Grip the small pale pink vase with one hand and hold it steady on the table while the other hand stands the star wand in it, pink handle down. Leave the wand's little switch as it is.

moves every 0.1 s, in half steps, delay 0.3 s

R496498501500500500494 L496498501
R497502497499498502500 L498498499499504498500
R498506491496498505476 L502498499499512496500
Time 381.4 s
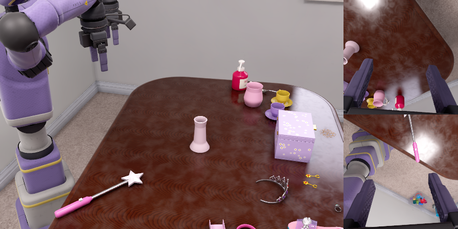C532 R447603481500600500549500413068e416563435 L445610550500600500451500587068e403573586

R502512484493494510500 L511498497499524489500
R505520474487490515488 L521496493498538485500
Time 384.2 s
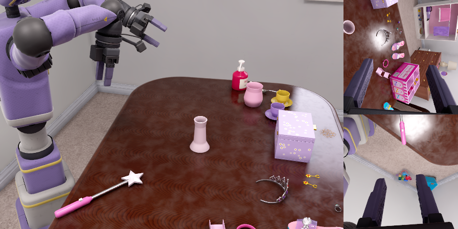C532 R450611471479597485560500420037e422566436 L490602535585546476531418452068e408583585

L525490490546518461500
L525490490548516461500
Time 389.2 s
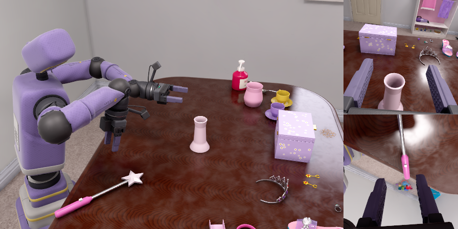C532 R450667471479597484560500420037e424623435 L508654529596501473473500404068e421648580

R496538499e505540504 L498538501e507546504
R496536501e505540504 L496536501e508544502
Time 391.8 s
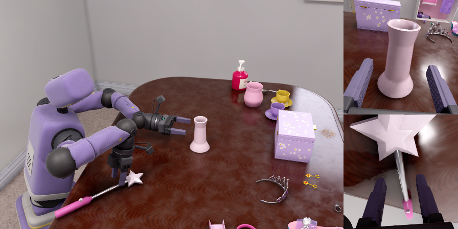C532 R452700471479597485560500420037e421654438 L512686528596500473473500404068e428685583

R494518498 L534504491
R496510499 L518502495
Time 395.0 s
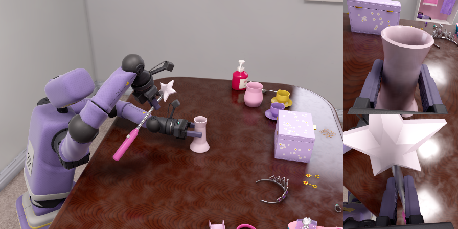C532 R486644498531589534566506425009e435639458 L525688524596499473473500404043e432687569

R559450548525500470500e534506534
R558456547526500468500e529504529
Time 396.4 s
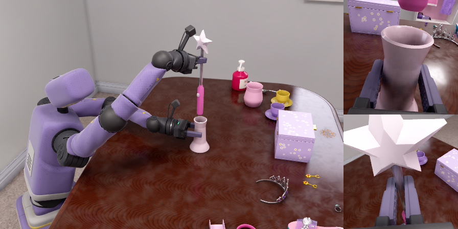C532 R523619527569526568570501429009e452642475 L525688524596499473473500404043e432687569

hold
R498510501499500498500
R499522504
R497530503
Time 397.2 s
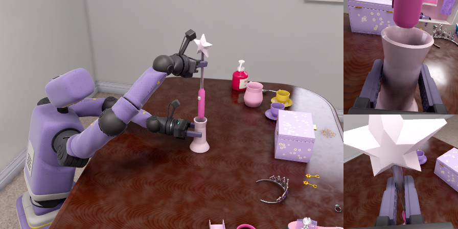C532 R524623528569525567570500428009e452644471 L525688524596499473473500404043e432687569

R494570500
R494564500
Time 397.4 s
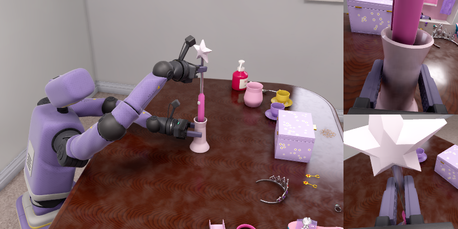C532 R524628528569525567570500428009e452646467 L525688524596499473473500404043e432687569

R496554501
R496542501
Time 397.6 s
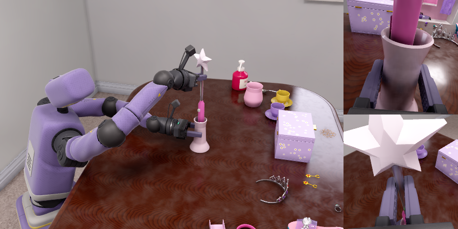C532 R524634528569525567570500428009e452648463 L525688524596499473473500404043e432687569

R494532500
R494520500
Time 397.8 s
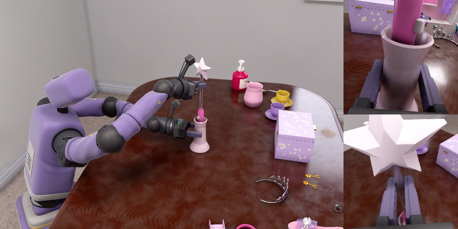C532 R524642528569525568570500428009e452651459 L525688524596499473473500404043e432687569

R496512501
hold
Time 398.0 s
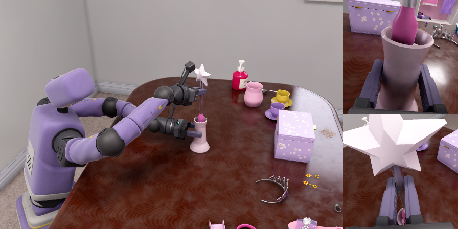C532 R524649528569525568570500428009e452652458 L525688524596499473473500404043e432687569

hold
hold
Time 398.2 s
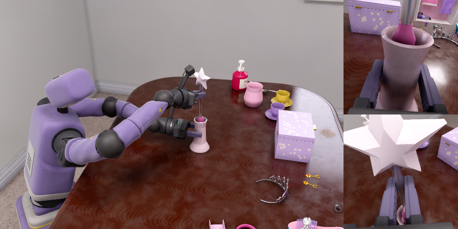C532 R524651528569525568570499428009e451653457 L525688524596499473473500404043e432687569

R496500501500498500535
hold
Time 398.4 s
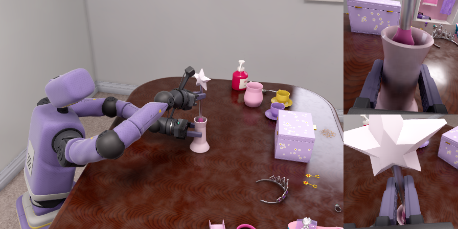C532 R524652528569525568570500428009e452653457 L525688524596499473473500404043e432687569

hold
hold
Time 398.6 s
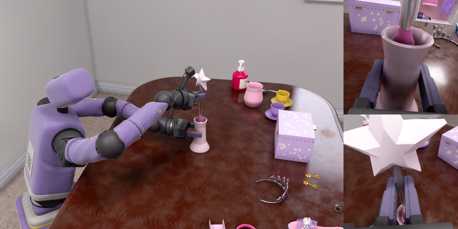C532 R524652528569525568570500428009e452653457 L525688524596499473473500404043e432687569

hold
hold
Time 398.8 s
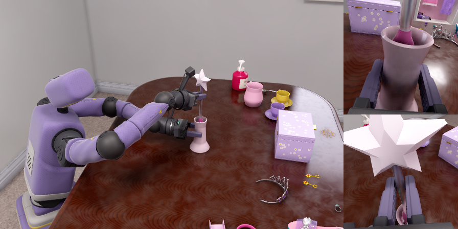C532 R524652528569526568571500429018e452653457 L525688524596499473473500404043e432687569

R491496495
R481496486
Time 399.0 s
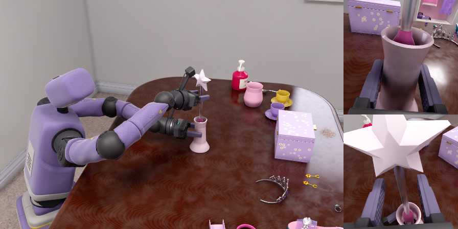C532 R524652528569525568571500429040e452653457 L525688524596499473473500404043e432687569

R464492471
R445486452
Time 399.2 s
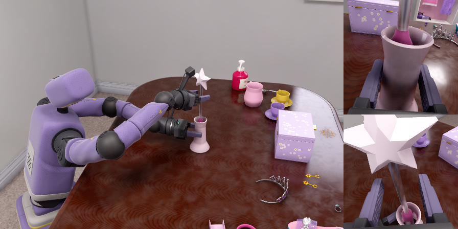C532 R524652528569525568571500429044e452653457 L525688524596499473473500404043e432687569

R434484438
R431486435
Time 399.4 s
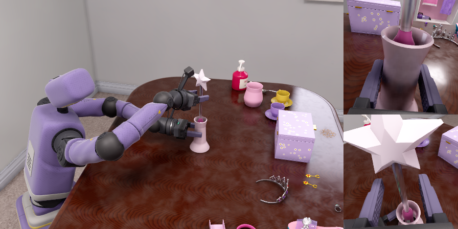C532 R522652526569525568571500429044e451654455 L525688524596499473473500404043e432687569

R440488446
R458490465
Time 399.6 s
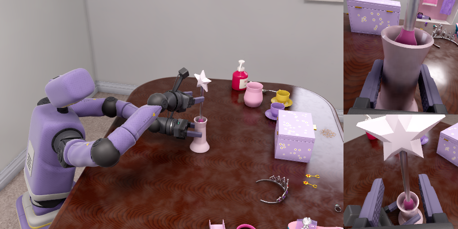C532 R517650521569525568570500429044e448657449 L525688524596499473473500404043e432687569

R476494481 L496500501500500500525
R490498493
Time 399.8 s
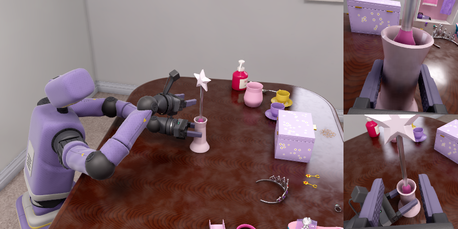C532 R509649514569525568570500429044e445664443 L525688524596499473473500404043e432687569

hold
R496498501
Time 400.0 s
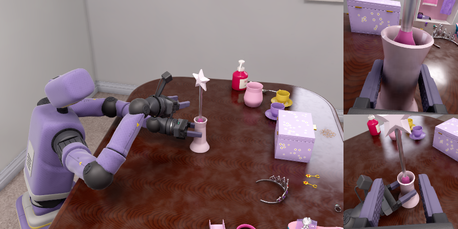C532 R506648510569525568570500429044e444668441 L525688524596499473473500404043e432687569

L493496502
hold
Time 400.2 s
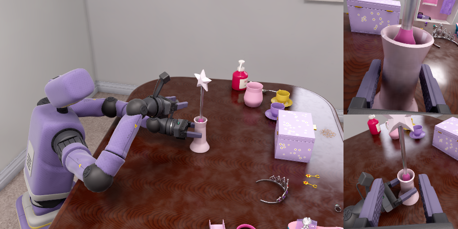C532 R504648508569525568571500429044e444669440 L525689524596500473473500404056e432687568

L489496503
L476494506
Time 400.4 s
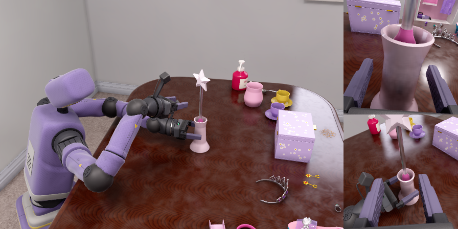C532 R504648508569525568571500429044e444669440 L525689524596500473473500404068e432687568

L453490512
L426488521
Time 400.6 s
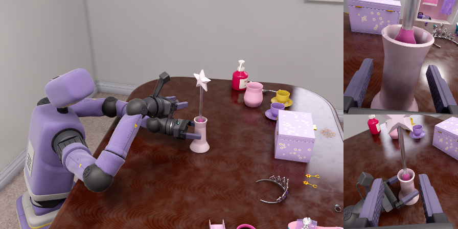C532 R504648508569525568571500429044e444669440 L525689525596500473473500404068e432687569

L410486525
L406484526
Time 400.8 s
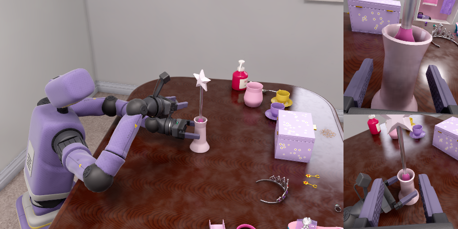C532 R504648508569525568571500429044e444669440 L524688525596500473473500404068e432687572

L421486522
L446490514
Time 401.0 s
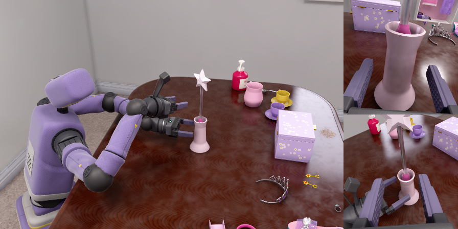C532 R504648508568525568571500429044e444669440 L518687526596499473473500404068e430686580

L471494507
L487496503
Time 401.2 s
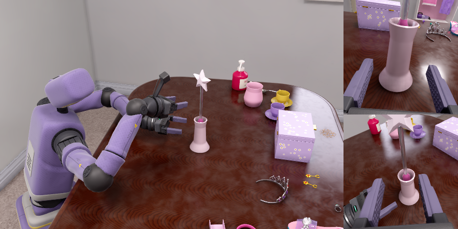C532 R504648509568525568571500429044e444669440 L505686530596499473473500404068e426685588

hold
hold
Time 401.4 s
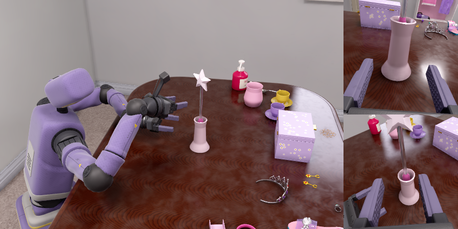C532 R504648508568525568571500429044e444669440 L499685532596499473473500404068e424684592

hold
hold
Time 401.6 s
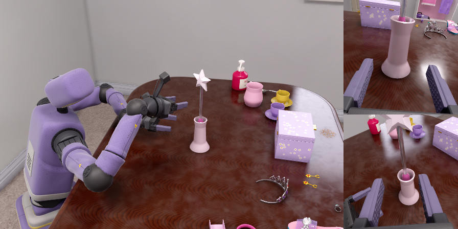C532 R504648508569525568571500429044e444669440 L498684532596500473473500404068e423684593

hold
L500498500
hold
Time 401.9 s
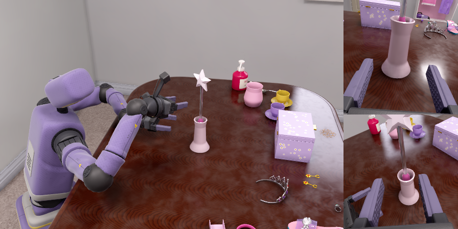C532 R504648508569526568571500429044e444669440 L498684532596500473473500404068e423684593

hold
L496498501
